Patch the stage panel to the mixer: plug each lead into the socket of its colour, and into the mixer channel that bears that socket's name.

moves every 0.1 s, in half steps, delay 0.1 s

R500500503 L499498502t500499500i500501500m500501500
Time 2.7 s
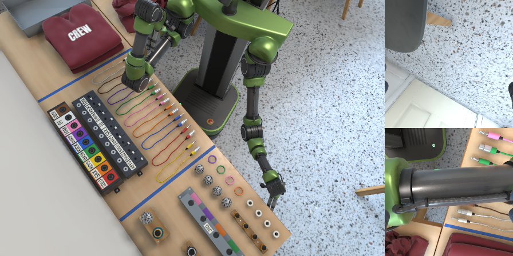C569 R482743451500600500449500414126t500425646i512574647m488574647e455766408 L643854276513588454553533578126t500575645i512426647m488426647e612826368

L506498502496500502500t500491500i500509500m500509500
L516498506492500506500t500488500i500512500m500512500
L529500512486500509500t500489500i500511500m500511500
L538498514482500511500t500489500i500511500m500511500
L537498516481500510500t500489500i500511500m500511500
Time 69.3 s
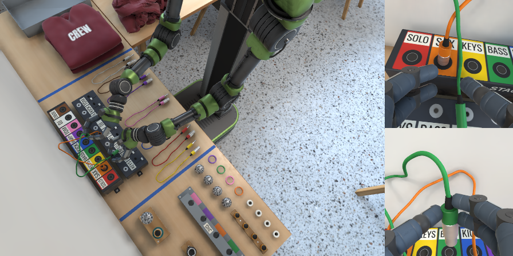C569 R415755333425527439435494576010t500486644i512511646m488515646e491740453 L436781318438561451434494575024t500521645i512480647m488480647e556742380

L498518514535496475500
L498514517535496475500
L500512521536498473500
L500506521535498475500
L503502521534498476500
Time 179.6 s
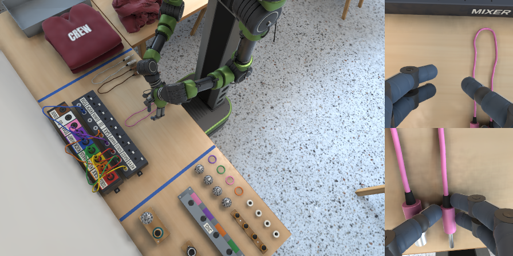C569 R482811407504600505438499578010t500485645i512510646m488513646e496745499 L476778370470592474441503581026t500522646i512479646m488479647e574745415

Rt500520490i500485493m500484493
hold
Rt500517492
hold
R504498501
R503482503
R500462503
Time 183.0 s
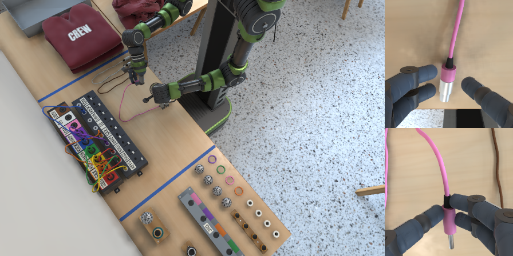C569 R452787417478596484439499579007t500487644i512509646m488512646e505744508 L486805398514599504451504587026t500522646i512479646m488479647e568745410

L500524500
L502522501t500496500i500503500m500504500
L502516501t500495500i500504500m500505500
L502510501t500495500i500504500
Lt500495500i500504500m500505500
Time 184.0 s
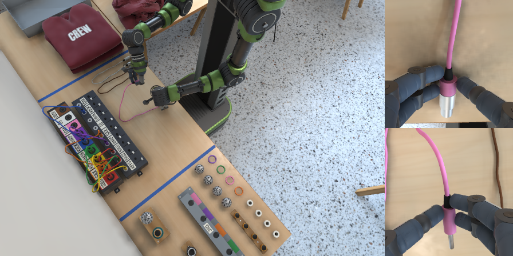C569 R452787417478596483439499579007t500487644i512509646m488512646e505744508 L486811398514599504452503588015t500517646i512487646m488483646e567745410

Li500505500m500499500
R500498500 L502500501i500505500
R495494496496498505500 L502482501i500506500
R488490490492498509500 L500460500499500502500t500495498i500504498m500503499
R482484484488498514500 L494438492495500506500t500487494i500509495m500509497
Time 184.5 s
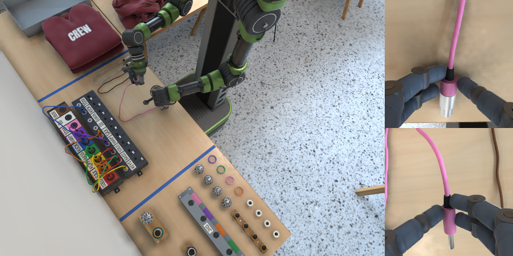C569 R452786417477596483438499579007t500487644i512509646m488512646e505744508 L486810398514599504452504588015t500518646i512489648m488483646e567745410

R480480480487500515500 L487428481490498515500t500486494m500509497
R477476478484500518500t500516493m500484493 L475432468485498524500t500490496m500506498
R474474475482498521500 L467440456479496530500t500489496i500511495m500508497
R473470474480498523500 L462446449475496534500t500487495i500513495m500509497
R471466472480498523500 L461446447474496536500
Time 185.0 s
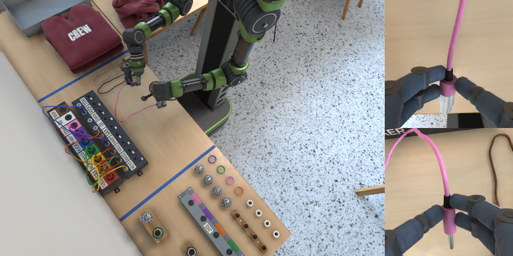C569 R446782412466590474438499578007t500487644i512509646m488512646e505744509 L481797393502600496451504587011t500515644i512489646m488485646e569745411

R474462472480498523500 L461444447474496536500m500510497
R474460472481498525500 L461440447474496536500t500487495i500513494m500510496
R474460475481498525500 L464438447474496536500t500486495i500514494
R476458476479500524500 L465438449474496536500t500486494m500511496
R477456478479500524500 L468436448473496537500t500485494
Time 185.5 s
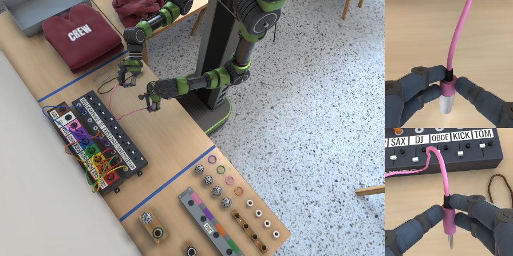C569 R439774406451578461437499577007t500487644i512509646m488512646e506744510 L471784381475594478447506584010t500515644i512489647m488486646e573745413

R477454478479498524500 L470432450473494537500
R480454480480498523500 L474428451473494537500i500515493
R483454483482498521500 L477426453474496536500t500484493m500512495
R488458484483498520500 L481428457475496534500
R489462485484498518500 L483430461477496533500i500516493m500513495
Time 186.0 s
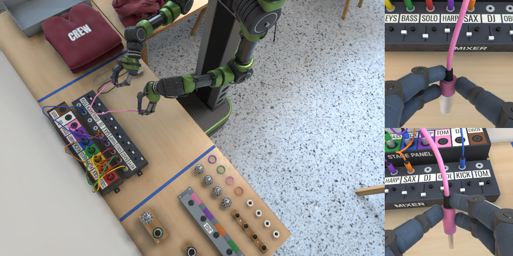C569 R434764401439562451436499577007t500487644i512509646m488512646e506743511 L464769369452578460442505581010t500514644i512489646m488485646e576745415

R491468489487500515500 L488442471482496527500
R494472492490500512500 L493454478484498521500t500483492i500516492
R497482497 L498472487i500517492
R500490500 Lt500482492m500514494
L500494500
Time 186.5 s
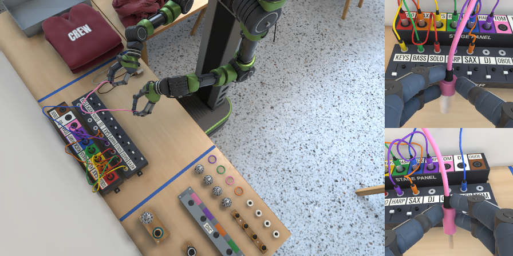C569 R431757398433551445436498577007t500487644i512509646m488512646e506743511 L460757362439562450440504580010t500514644i512490646m488486646e578744416

hold
hold
hold
hold
hold
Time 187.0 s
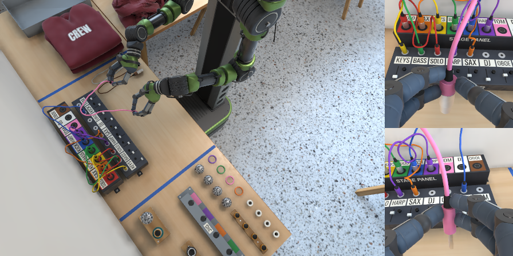C569 R431757398433550445436498577007t500487644i512509646m488512646e507743511 L460757362439561450439504579009t500514644i512490646m488486645e578744416

B500497500
B500486500
B500471500
B500457501
B499448501
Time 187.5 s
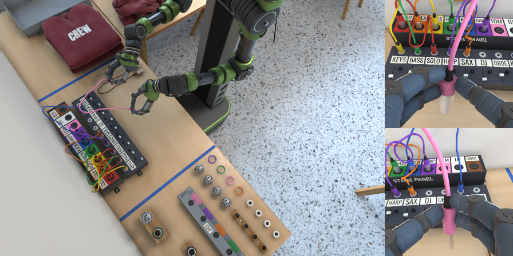C569 R429757401433550445436497577007t500487644i512509646m488512646e503743516 L458757365439561451439503580009t500514644i512490646m488486645e574744421

B499445501
B499450501
Rm500483492 B500460501
B500474500
B500489500
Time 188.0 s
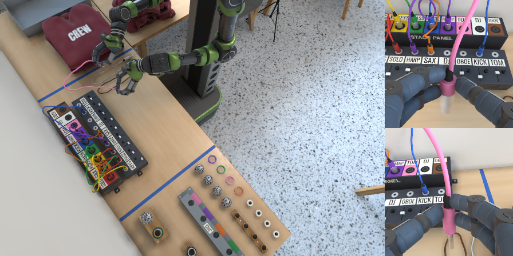C569 R410757424434550445435499576007t500487644i512509646m488512646e486743537 L439756389439561450439505579009t500514644i512490646m488486645e558744442

hold
hold
hold
hold
hold
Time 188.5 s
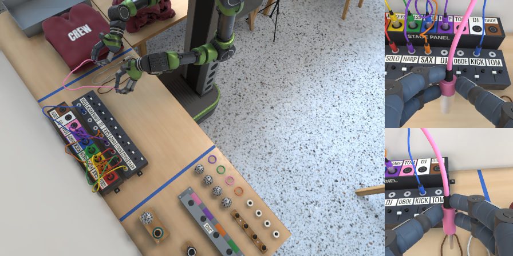C569 R410757424433550445435498576007t500487644i512509646m488512646e484743539 L439757389439561450439504579009t500514644i512490646m488486645e556744444

hold
Lt500483493i500518491
hold
hold
R494498489496500505500 L487488491497500503500
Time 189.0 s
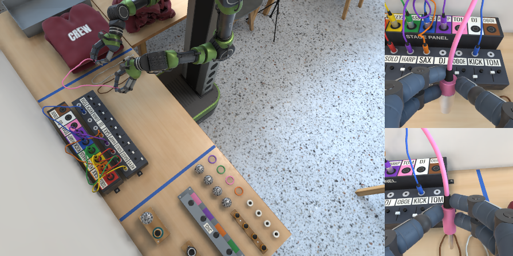C569 R409757425433550445435498576007t500487644i512509646m488512646e484743539 L438757390439561450439504579010t500514644i512490646m488486645e556744444

R483500474493500508500 L467476480493500508500
R470502458490500512500 L444464464490500512500
R463502444486500517500 L429456454487500515500
R457500434483500520500 L418452445484500518500
R455498427480500523500 L414450441483500520500
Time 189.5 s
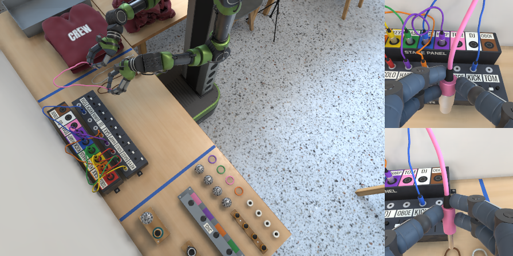C569 R405757419430543442436498576007t500487644i512509646m488512646e481744535 L430752384436555447439504579010t500514645i512490646m488486645e549745440

R453498422478500523500 L408456438482500521500
R453500422476500524500 L405462439480500523500
R454506425478500526500 L402478439479500524500
R455516429479500524500 L403496437479500524500
R462532437482500521500 L406522440480500523500
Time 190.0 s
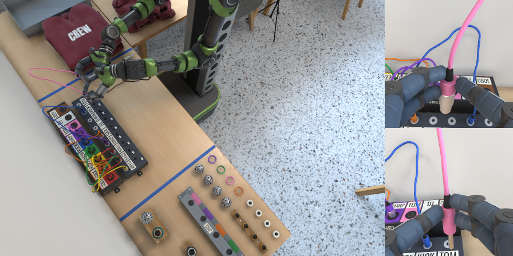C569 R394757402425520438436498577007t500487644i512509646m488512646e473745522 L409743371428536441438505578010t500514645i512490646m488486645e532745431

R468548448484500518500 L415544445482500521500
R475560462488500514500 L430568455486500517500
R481566476492502509500 L448582465490500512500
R486566485 L467590474493500508500
R491568492 L480592483496500505500
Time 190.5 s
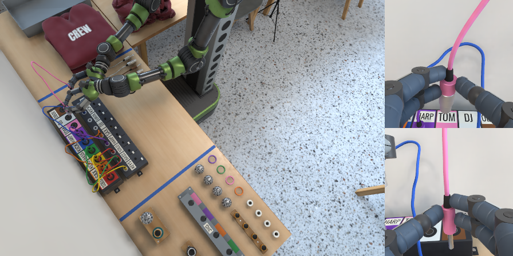C569 R386768391423504436436498577007t500487644i512509646m488512646e465744510 L390752360424518438437505578009t500514645i512490646m488486645e519742424

R494566495 L488592490
R495564496 L492590493
R497554497 L494576495
R497542497 L497562495t500481491i500516493m500513495
R498524499 L498536499
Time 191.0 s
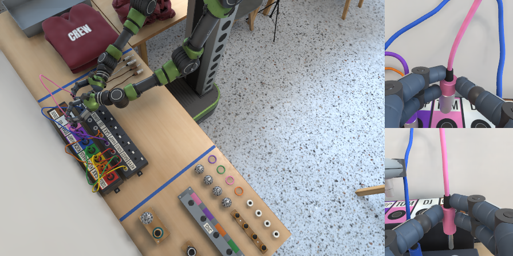C569 R384782390423503437437498577007t500487644i512509646m488512646e460743503 L386772357424516437437505578009t500514645i512490646m488486645e512739420

hold
hold
hold
hold
hold
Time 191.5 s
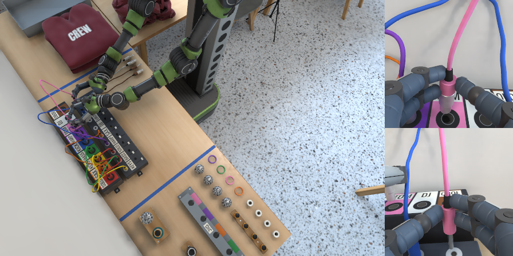C569 R384786389423503437437498577007t500487644i512509646m488512646e458742501 L386777357424516437437505578009t500514644i512489646m488486645e510738419

hold
hold
L502498501501498498500
L500500500504498498500
L499502502505500497500
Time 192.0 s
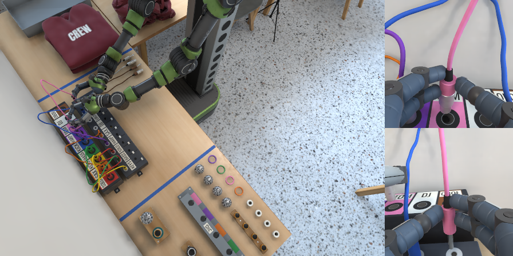C569 R384785389423503437437498577007t500487644i512509646m488512646e458742501 L386777357424517437437505577009t500514644i512489646m488486645e510738419

L499502502507500495500
L500502503507500495500
R502500501499500502500 L502502501507498495500
R500506503 L502502504507500495500
R499512504500498503500 L502502504507500495500
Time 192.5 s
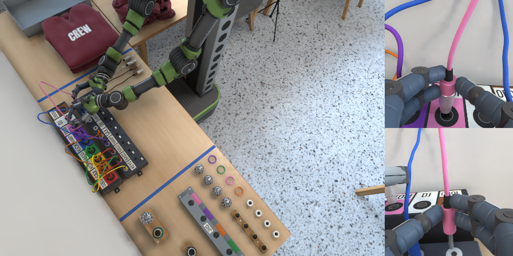C569 R384786389423503437437498577007t500487644i512509646m488512646e458742501 L385778357425522438437503577009t500514644i512489646m488486646e510738418

R499516504 L500504503507500495500
R499518504502500501500 L502508501
R500516503 L502510501
R502514501 L502510501
L502506501
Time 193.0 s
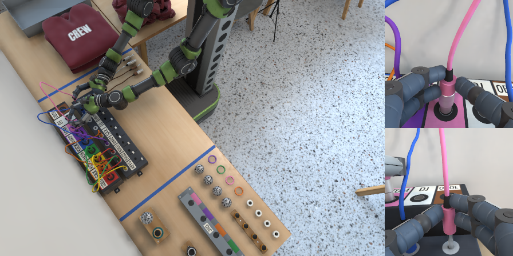C569 R383789390423502437437497577007t500487644i512509646m488511646e457741499 L385780357426526439437502577009t500514644i512489647m488486645e510738418

hold
R502500501
hold
hold
R500508500 L502508501
R500516500 L502514501
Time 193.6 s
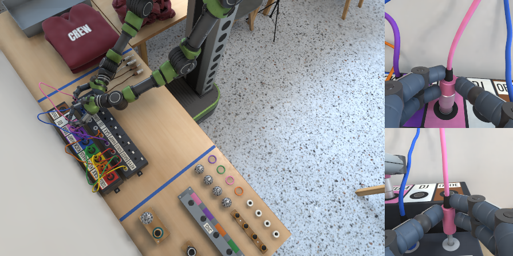C569 R383790390423502437437497577007t500487644i512509646m488511646e456741498 L385781357426526439437502577009t500514644i512489647m488486645e509738418

R500524500 L502520501
R502526501 L503524503
R502520501
hold
hold
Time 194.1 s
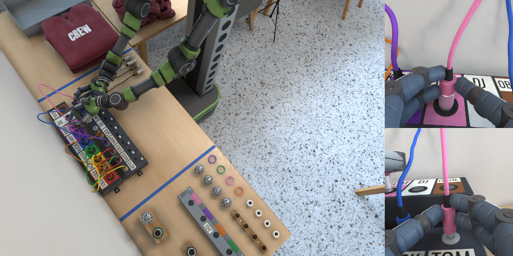C569 R383794389423501437437497577007t500487644i512509646m488512646e454739494 L385783357425525438437502577009t500514644i512489647m488486645e508737417

hold
R502518504503500497500 L501518498
R502526504 L502522501
R502532504504500495500 L502524501
R503532503 L502526501
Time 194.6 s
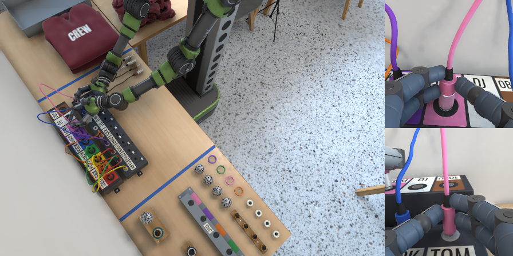C569 R383795389423502437436497577007t500487644i512509646m488512646e453739493 L385783357425525438437502577009t500514644i512489647m488485645e507736417

L498520499505500497500
R505520504t500515494i500484493 L500518497505500494500
L500518497505500494500
hold
Rt500518491i500486493m500485494
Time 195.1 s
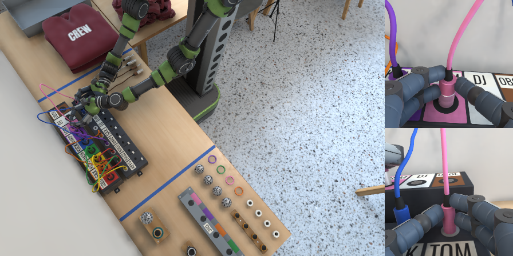C569 R383796389423502437436497577007t500487644i512509646m488512646e451738491 L385784357426527439437502577009t500514644i512489646m488485646e507736417

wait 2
R503512505 L500510500501500498500
R503504505t500513494i500489495m500488495 L500504500499500502500i500516493
R502500504t500505499i500496499m500496499 L500500500t500488495i500510495m500509497
Rt500499500i500501500m500501500 L500498500t500499499i500499498m500500499
R503500503t500498500i500502500m500502500 Lt500507501i500491500m500494501
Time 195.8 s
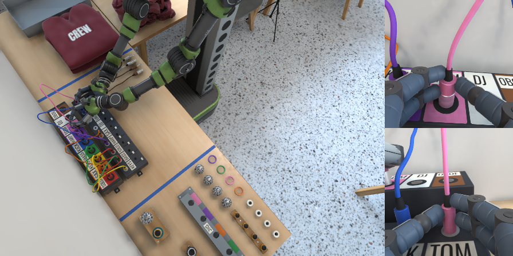C569 R383796389423503437436497577008t500487644i512510646m488512646e453739493 L385784357426526439437502578010t500514644i512489647m488485646e508737417

Rt500497500i500503500m500503500 Lt500508501i500490500m500494501
R503498503t500497500i500503500m500504500 Lt500509502i500490501m500494501
Ri500503500m500503500 Li500495501m500497501
Rt500500499 Lt500504501i500499500m500499500
Rt500499500i500505500m500502500
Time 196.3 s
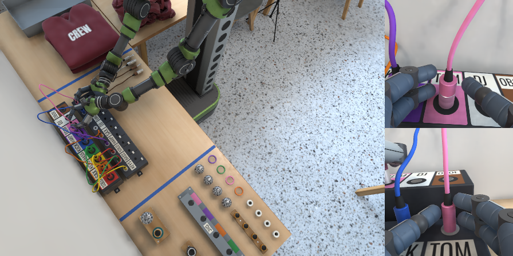C569 R383796390423504437436497577016t500483644i512514646m488517646e454739494 L385784357426527439437502578028t500523646i512478647m488478647e508737417

Rt500499501 Li500501500m500501500
Rt500498501
R502498501t500498501 Lt500499500
hold
Lt500498500
hold
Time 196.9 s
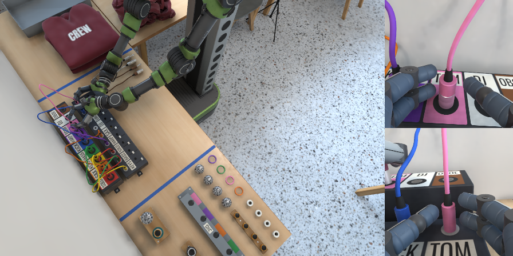C569 R383796390423504437436497577021t500480645i512519647m488518646e454739494 L385784357426527439437502578027t500523646i512479647m488479647e508737417

Lt500498500
Lt500499499
R509496511 L509494508t500499499
R523492522 L524486521
R541486538 L541476535
R556478551 L554466547
R567468561501500498500 L564452558
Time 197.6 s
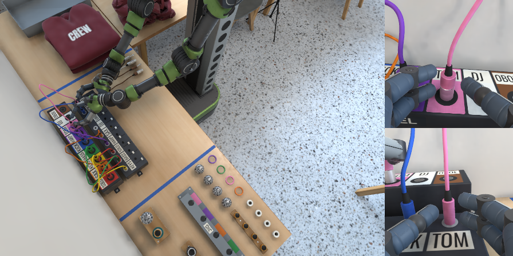C569 R388795393423504437436497577021t500480645i512519647m488518646e458742500 L389782361426527439437502578026t500522645i512479647m488479647e513739420

R572456570 L568440565501500498500
R559448575505500494500t500498500i500502500m500503500 L562446572505500494500t500499500i500502500m500502500
R532448579512500486500 L549466577512500489500t500492498i500507498m500507498
R507448577517502480500t500498500i500502500m500502500 L534488583519498482500t500498499i500502499m500503499
R485454575519504475500 L521508582521498476500t500491497i500507498m500508498
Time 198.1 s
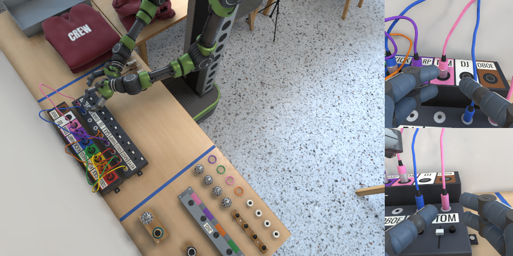C569 R400786408424512437436497577025t500479645i512520647m488521647e473745523 L403772375427533440437502578018t500518644i512482646m488483646e531745431

R474460573522504472500 L513522580524498473500t500503502i500498501m500498501
R468464576525504471500 L511530581526500470500
R469468582529504470500 L512532587529500470500t500505502
R472472587530506468500 L515534595530498468500
R475476592529506467500 L517536599529498467500
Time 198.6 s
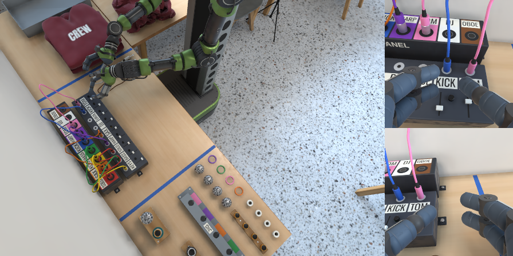C569 R395778425428539442437498577026t500478645i512521647m488521647e482744533 L406778394437558448437501578021t500520645i512482646m488482646e535745434

R478480595529506467500 L520536602529498467500
R483484596529506467500 L523538605530500465500
R489486599530504465500 L526538607532500467500
R492486601530504465500 L528538609532500467500
R493486603529504467500 L530538608529500467500
